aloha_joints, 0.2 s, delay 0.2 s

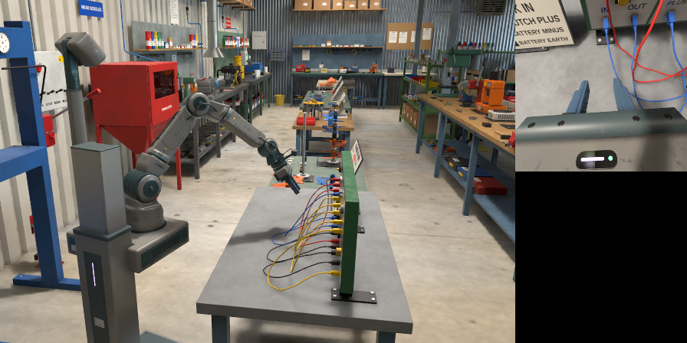R joints 16 38 -27 95 -13 21 49, 547 -432 167, 19 -55 -81, -95 -32 0, 37. Torso joints 511. Base. Camera -1160 -1116 773, 86 44 -28, 46 -89 0
[0.278, 0.669, -0.468, 1.658, -0.225, 0.371, 0.857, 0.34, 0.511, 0.000, 0.000, 0.000]

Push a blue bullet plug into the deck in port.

[0.089, 0.442, -0.586, 1.804, -0.292, 0.491, 0.907, 0.54, 0.511, 0.000, 0.000, 0.000]
